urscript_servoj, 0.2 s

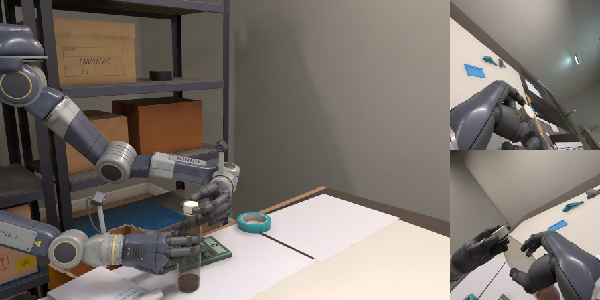R joints -56 47 13 23 -25 16 88, 484 394 115, -2 97 -24, 99 6 16, 39, tips 27 25 123, 25 81 125, 7 78 125, -10 43 56, -22 42 51. L joints 64 47 -33 36 110 -98 -12, 490 403 193, -1 -100 -5, -100 1 0, 10, tips 16 -30 123, 16 -67 124, 6 -44 71, -10 -40 63, -21 -39 57. Torso joints 600. Camera 1083 -56 499, -71 67 -24, 68 73 0
servoj([-0.9747, 0.8204, 0.2309, 0.3967, -0.4434, 0.2719, 1.5414]) # right
rq_move(151) # right
set_thumb([0.027, 0.025, 0.123]) # right
set_index([0.025, 0.081, 0.125]) # right
set_middle([0.007, 0.078, 0.125]) # right
set_ring([-0.010, 0.043, 0.056]) # right
set_little([-0.022, 0.042, 0.051]) # right
servoj([1.1236, 0.8255, -0.5751, 0.6364, 1.9251, -1.7093, -0.2164]) # left
rq_move(228) # left
set_thumb([0.016, -0.030, 0.123]) # left
set_index([0.016, -0.067, 0.124]) # left
set_middle([0.006, -0.044, 0.071]) # left
set_ring([-0.010, -0.040, 0.063]) # left
set_little([-0.021, -0.039, 0.057]) # left
set_torso([0.600])

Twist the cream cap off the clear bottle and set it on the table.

servoj([-0.9734, 0.8150, 0.2296, 0.3787, -0.4445, 0.2637, 1.5439]) # right
rq_move(190) # right
set_thumb([0.024, 0.074, 0.096]) # right
set_index([0.021, 0.047, 0.116]) # right
set_middle([0.005, 0.049, 0.114]) # right
servoj([1.1218, 0.8306, -0.5736, 0.6277, 1.9271, -1.7089, -0.2201]) # left
rq_move(255) # left
set_thumb([0.024, -0.081, 0.088]) # left
set_index([0.028, -0.013, 0.085]) # left
set_middle([0.006, -0.044, 0.069]) # left
set_ring([-0.010, -0.040, 0.061]) # left
set_little([-0.020, -0.039, 0.055]) # left
